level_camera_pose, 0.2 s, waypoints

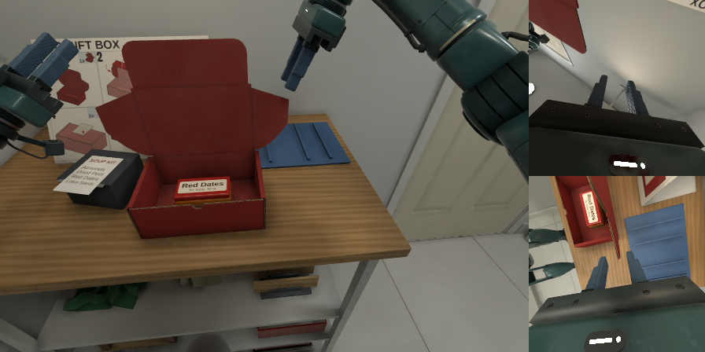R 48 168 480, -39 92 -4, -10 0 99, 34. L -315 99 423, 41 -47 78, -91 -12 41, 34. Base. Camera 409, 0 64 77, 100 0 0
R512542370461592496490500599034 L421525356541453578409488541034 B500500500

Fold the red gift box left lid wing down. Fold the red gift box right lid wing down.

L423524355562454564424444533034
